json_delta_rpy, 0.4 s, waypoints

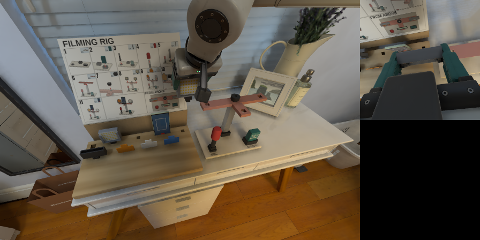R 890 200 1051, 56 17 -81, 29 -96 0, 70. Base. Head 4 44. Camera 524 200 1253, 71 5 -70, 7 -100 0

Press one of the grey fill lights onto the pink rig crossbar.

{"arm": {"position": {"x": 21.6, "y": -100.8, "z": 14.8}, "rotation": {"roll": 0.0, "pitch": 0.0, "yaw": -0.1}, "grip": 0.61}, "head": {"pan": 0.1, "tilt": 0.0}}
